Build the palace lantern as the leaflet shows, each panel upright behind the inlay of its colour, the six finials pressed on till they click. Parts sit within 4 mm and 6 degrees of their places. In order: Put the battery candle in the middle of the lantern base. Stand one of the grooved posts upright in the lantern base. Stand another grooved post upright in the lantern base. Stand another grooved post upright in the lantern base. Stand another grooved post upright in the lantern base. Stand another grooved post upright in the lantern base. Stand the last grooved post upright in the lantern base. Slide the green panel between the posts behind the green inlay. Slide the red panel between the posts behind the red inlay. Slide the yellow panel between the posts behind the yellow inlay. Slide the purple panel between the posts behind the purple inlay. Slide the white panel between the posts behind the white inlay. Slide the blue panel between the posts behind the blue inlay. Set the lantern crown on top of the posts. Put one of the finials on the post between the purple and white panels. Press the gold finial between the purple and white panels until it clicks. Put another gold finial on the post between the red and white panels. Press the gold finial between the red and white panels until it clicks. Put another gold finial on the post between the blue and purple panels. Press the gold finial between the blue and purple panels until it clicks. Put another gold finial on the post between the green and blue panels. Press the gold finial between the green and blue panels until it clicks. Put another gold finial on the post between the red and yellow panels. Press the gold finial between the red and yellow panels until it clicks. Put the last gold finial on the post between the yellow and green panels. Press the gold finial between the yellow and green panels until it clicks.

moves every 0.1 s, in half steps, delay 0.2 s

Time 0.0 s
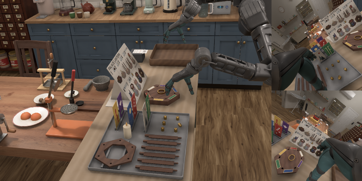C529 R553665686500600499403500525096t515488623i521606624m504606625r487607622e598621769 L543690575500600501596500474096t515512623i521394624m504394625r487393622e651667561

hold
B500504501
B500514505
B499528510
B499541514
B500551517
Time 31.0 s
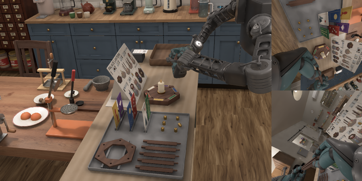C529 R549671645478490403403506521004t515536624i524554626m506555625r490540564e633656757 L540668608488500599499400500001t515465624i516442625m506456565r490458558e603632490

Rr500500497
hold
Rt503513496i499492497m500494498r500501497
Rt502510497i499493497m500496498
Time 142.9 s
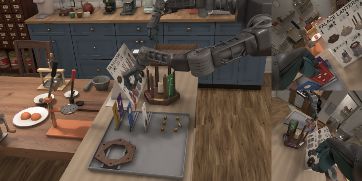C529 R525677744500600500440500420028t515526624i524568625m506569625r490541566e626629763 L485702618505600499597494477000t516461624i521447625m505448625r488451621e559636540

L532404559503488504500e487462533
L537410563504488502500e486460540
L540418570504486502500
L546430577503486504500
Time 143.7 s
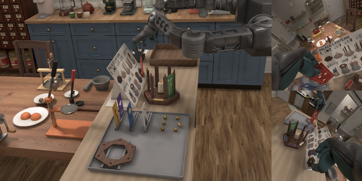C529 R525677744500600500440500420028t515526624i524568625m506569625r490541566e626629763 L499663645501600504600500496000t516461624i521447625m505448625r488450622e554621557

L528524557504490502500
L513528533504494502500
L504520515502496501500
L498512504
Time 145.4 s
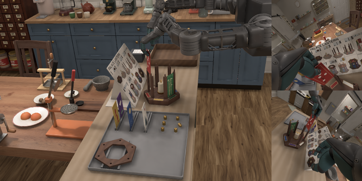C529 R525677744500600500440500420028t515526624i524568625m506569625r490541566e626629763 L510672665495600508600504506000t515461624i521446625m504448625r487451621e555626572

L499504502
L498506508494500499500
L499508513490500498500e503492526
L498504510e502492519
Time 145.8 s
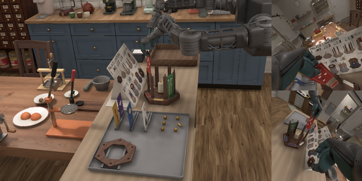C529 R525677744500600500440500420028t515526624i524568625m506569625r490541566e626629763 L510673665496600507600504506000t515461624i521446625m503448625r487451621e555626572

Le500496509
hold
hold
hold
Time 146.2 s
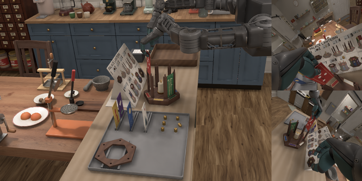C529 R525677744500600500440500420028t515526624i524568625m506569625r490541566e626629763 L510674666497600503600503506000t515461624i521446625m503448625r487451621e555625576

L499530502498500499500
L500564504
L502586505497500501500
L499590502e507536508
L499594502e508536511
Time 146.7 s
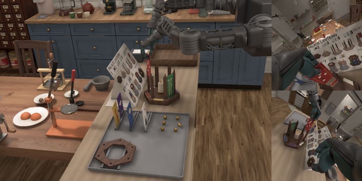C529 R525677744500600500440500420028t515526624i524568625m506569625r490541566e626629763 L510678666497600502600503506000t515461624i521446625m503448625r487451621e556628577

L498592499e510542511
L502578501e510534507
L500560500
L498536499
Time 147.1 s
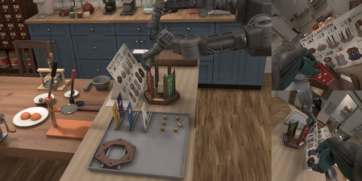C529 R525677744500600500440500420028t515526624i524568625m506569625r490541566e626629763 L510700667497600501600503506000t515461624i521446625m503448625r487451621e558637579

L500520500t499491497i500506498m501501500r500501500
L500506500t500497499i500502499m500501500r500501500
Lt500501500i500499500m500499500r500499500
Lt500503500i500497500m499497500r500496500
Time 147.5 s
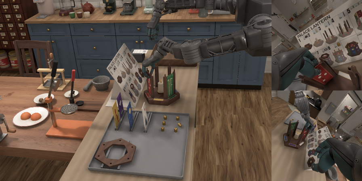C529 R525677744500600500440500420028t515526624i524568625m506569625r490541566e626629763 L510709667497600501600503506000t515461624i521446625m503448625r487451621e559641581

Lt500505500i500495500m500495500r500494500
Lt500508500i500491500m500490500r500490500
L500500500t500505500i500494500
Li500497501r500492500
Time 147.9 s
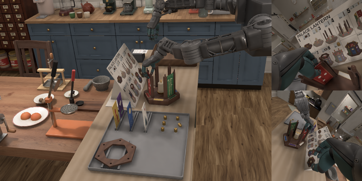C529 R525677744500600500440500420028t515526624i524568625m506569625r490541566e626629763 L510710667497600501600503506003t515463624i521444625m503446626r487448622e559641581

Lm501498500
hold
hold
L500460500499502497500t500502501i500498500m500499500r500499500
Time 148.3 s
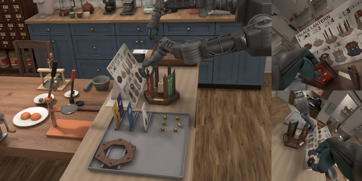C529 R525677744500600500440500420028t515526624i524568625m506569625r490541566e626629763 L510710667497600501600503506017t515469624i521437625m503437626r487438622e559641581

L497422496r500499500
L483418479495504496500t500501500
L473442459493508492500e486462469
L457466436492510489500e489468448
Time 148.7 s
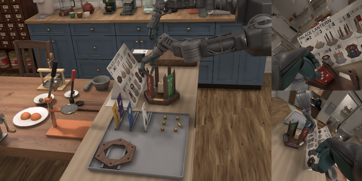C529 R526677744500600500440500420028t515526624i524568625m506569625r490541566e626629763 L510704667497600501600502505019t515470625i521437626m504436626r487436622e558638579

L442486416493512490500
L434498405494512493500
L433504403496510494500
L430506404498508495500e501496441
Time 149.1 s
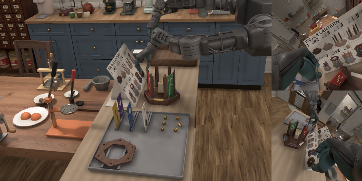C529 R525677744500600500440500420028t515526624i524568625m506569625r490541566e626629763 L501693653504600495600496498020t515470624i521436626m504436626r487436622e555632569

L427510402500508496500e504496444
L426514399501508498500e507502448
L427518400503508499500e508510455
L428522404503510499500e505508469
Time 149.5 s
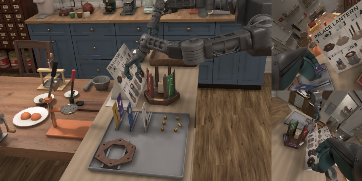C529 R525677744500600500440500420028t515526624i524568625m506569625r490541566e626629763 L486694632507599493599492491020t515470624i521436626m504436626r487436622e555631556

L427526406504510500500
L430534412505510503500
L437540422505510503500
L452534447505510503500
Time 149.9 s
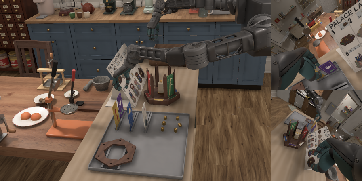C529 R525677744500600500440500420028t515526624i524568625m506569625r490541566e626629763 L472698614508600494598491484020t515470624i521436626m504436626r487436622e557633549

L470524470
L484512486501504503500
L495506496
hold
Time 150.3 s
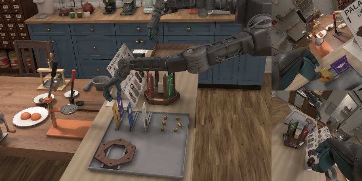C529 R525677744500600500440500420028t515526624i524568625m506569625r490541566e626629763 L459705600507600498597493477020t515470624i521436626m504436626r487436622e557638551

L500500500
hold
hold
L500516500501500498500
L502532501
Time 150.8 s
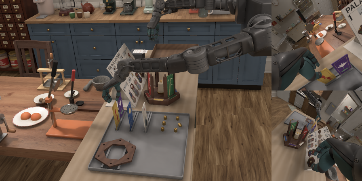C529 R525677744500600500440500420028t515526624i524568625m506569625r490541566e626629763 L458707598506600498597494476020t515470624i521436626m504436626r487436622e557639551

L504540500
L503540499
L501530498
L502520501t500495500i500506500m500506500r500505500
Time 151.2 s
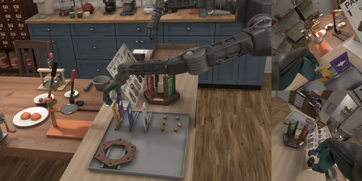C529 R525677744500600500440500420028t515526624i524568625m506569625r490541566e626629763 L458712598507600499597493476020t515470624i521436626m504436626r487436622e558641553

L500510500500498500500
Lt500495500i500507500m500506500r500505500
Lt500495500i500507500m500506500r500505500
Lt500496500i500507500m500506500r500505500
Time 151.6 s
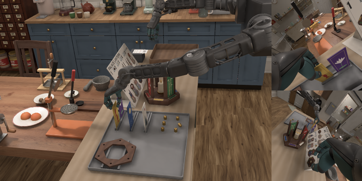C529 R525677744500600500440500420028t515526624i524568625m506569625r490541566e626629763 L459717598507600499597493476014t515468624i521438626m504439626r487438622e558643555

Lt500496500i500506499m500506499r500506500
Lt500495500i500504499r500506500
Lt500496499i500503499m500501499r500508500
Lt501490496i500506498m500502499
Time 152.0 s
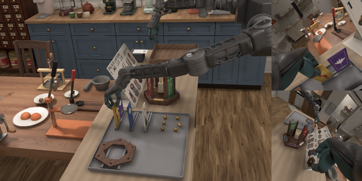C529 R525677744500600500440500420028t515526624i524568625m506569625r490541566e626629763 L459717598507600499597493476002t515463625i521446626m504446626r487444622e558643556

Lt501485494i499508497m500503498r501504498
Lt502484494m500504498r501505498
L500494500t502484494i499508497
L502464501500502500500r501504498
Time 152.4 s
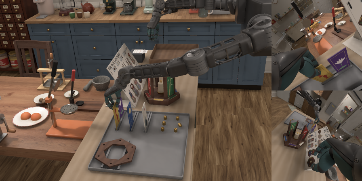C529 R525677744500600500440500420028t515526624i524568625m506569625r490541566e626629763 L459717598507600499597493476000t515463625i521449625m504448625r487450623e558643556

L504428502500508500500r501505498e496464461
L511406505503520499500e497456450
L523402513504536497500r501502499
L536400521504550500500
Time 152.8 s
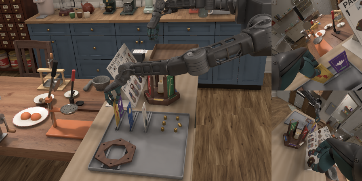C529 R526677744500600500440500420028t515526624i524568625m506569625r490541566e626629763 L459712599507600499596493475000t515462624i521449626m504449625r487451622e558640551

L547400531504560500500
L557404538504564502500
L564412547505566503500
L572420553505566504500e504480482
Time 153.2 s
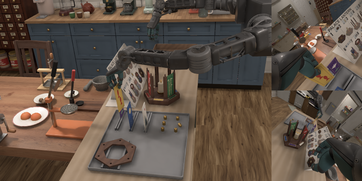C529 R525677744500600500440500420028t515526624i524568625m506569625r490541566e626629763 L466688603506600499582494442000t516462624i521448626m504449624r488452622e558633540

L578428560503564504500
L583438563502560505500
L587446569502558505500
L591456571502556505500t500485494r500501500
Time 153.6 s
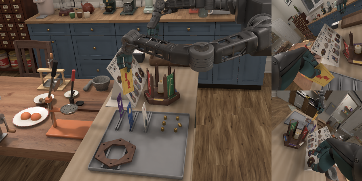C529 R525677744500600500440500420028t515526624i524568625m506569625r490541566e626629763 L479672612502600499551498414000t516462624i521448626m504449624r488452622e559629536

L591462575502554505500
L592472574502550505500e493494521
L590480573502546505500e490492526
L588492572501542503500
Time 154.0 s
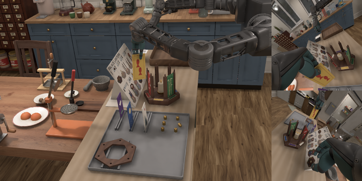C529 R525677744500600500440500420028t515526624i524568625m506569625r490541566e626629763 L498661627497600500510501401000t516462624i521448626m504449625r488451622e558628538

L585504568499540502500
L570520557498536499500
L553534542496528498500t500485495m501502499r500503499
L530534525499518497500
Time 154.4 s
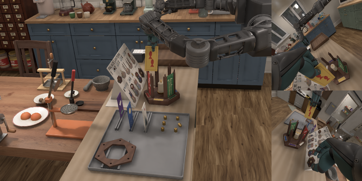C529 R525677744500600500440500420028t515526624i524568625m506569625r490541566e626630763 L520658644494600503473501404000t516462624i521448626m504449625r487451622e557628545

L513524510499508497500
L502512501
L500506500500500500500
hold
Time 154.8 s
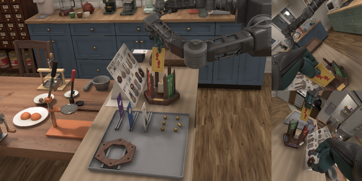C529 R525677744500600500440500420028t515526624i524568625m506569625r490541566e626630763 L528664650496600502459500409000t516462624i521448626m504449625r487452622e556631550

hold
hold
L497510496507504499500
L495520496515508496500
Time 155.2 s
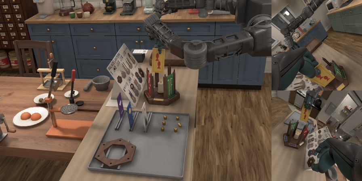C529 R525677744500600500440500420028t515526624i524568625m506569625r490541566e626630763 L528665650496600502459500409000t516462624i521448626m505449625r487452622e556632550

L497528496
L498528499
L499522502502500501500
L502516501
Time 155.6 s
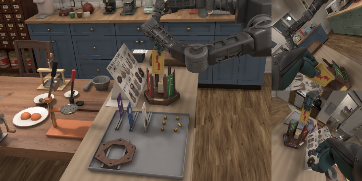C529 R526677744500600500440500420028t515526624i524568625m506569625r490541566e626630763 L527669650498600509456507411000t516462624i521448626m505449625r487452622e557636549

L503508499
L503504499t499485495m500501500r501503498
L502502501498500499500
L499504502499500497500
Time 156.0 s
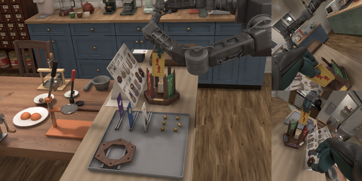C529 R525677744500600500440500420028t515526624i524568625m506569625r490541566e626630763 L528672650497600510456507411000t516462624i521448626m505449625r487452622e558638548

L492506503498500495500e497494512
L488506503497500492500
L490504502499500493500
L496504500499500497500
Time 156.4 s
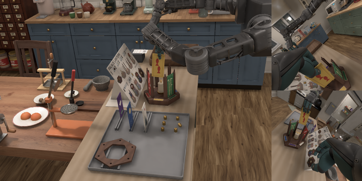C529 R525677744500600500440500420028t515526624i524568625m506569625r490541566e626630763 L527673650500600509456508411000t515462624i521448626m504449625r487452621e557638549

hold
hold
L500490500
L500474500i499511496m500502499r501501499
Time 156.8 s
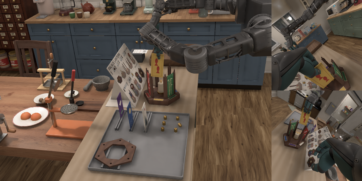C529 R525677744500600500440500420028t515526624i524568625m506569625r490541566e626629763 L526673651502600508456508411000t516461624i521447626m504449625r487453621e557637551

L500466500
L500472500
L500480500
L500488500
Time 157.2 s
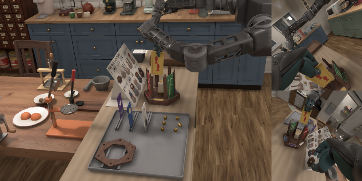C529 R525677744500600500440500420028t515526624i524568625m506569625r490541566e626630763 L526669651502600508456508411000t515461624i520447626m504449625r488452621e556636551

L500494500r500501499
hold
L500498500
hold
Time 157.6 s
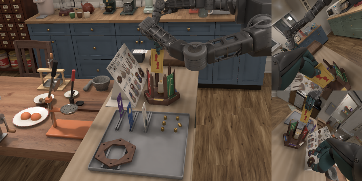C529 R525677744500600500440500420028t515526624i524568625m506569625r490541566e626629763 L526666651502600508456508411000t515461624i520448626m504449625r488452621e556634551

hold
hold
L505506498501500498500
L511514496
L508522497
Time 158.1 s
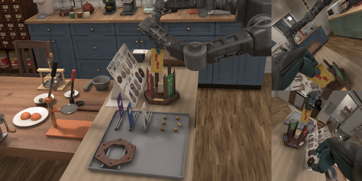C529 R525677744500600500440500420028t515526624i524568625m506569625r490541566e626629763 L526666651502600508456508411000t515461624i520448626m504449625r488451621e556634551

L503526499
L500524500t500485494r500501500
L500516500
L501508498
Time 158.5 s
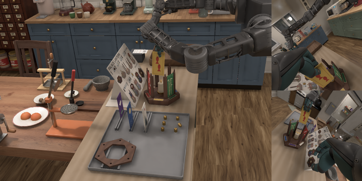C529 R525677744500600500440500420028t515526624i524568625m506569625r490541566e626629763 L528670650503600508456508411000t515461624i520448626m504449625r488451621e557637550

L503504499
hold
L498504499499500497500
L490506502499500493500
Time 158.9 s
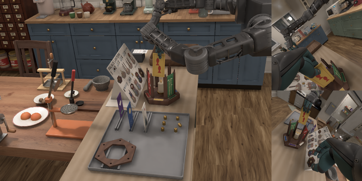C529 R525677744500600500440500420028t515526624i524568625m506569625r490541566e626629763 L528672650503600508456508411000t515461624i520448626m504449625r487450622e557638550

L487506505498500490500
hold
L497500501
hold
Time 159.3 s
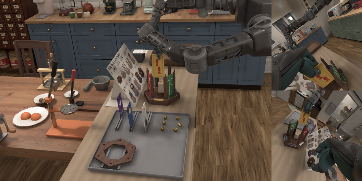C529 R525677744500600500440500420028t515526624i524568625m506569625r490541566e626629763 L526673650507599507456510411000t515461624i520448626m504449625r487450622e557638552

hold
hold
L497532501499500497500e500504504
L495564502
L497584501499500497500
